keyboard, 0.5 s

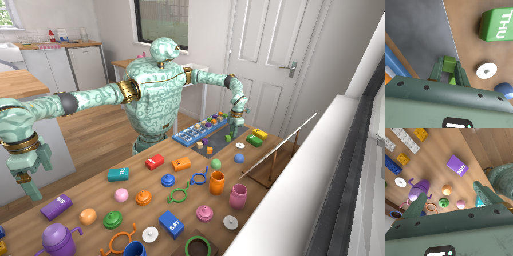R -424 428 389, 1 100 0, -35 0 94, 110. L 261 583 923, 0 100 0, 28 0 -96, 27. Base. Camera 1411, 2 51 86, 100 -4 0

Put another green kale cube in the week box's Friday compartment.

L> a27 r49 w5 e9 x6
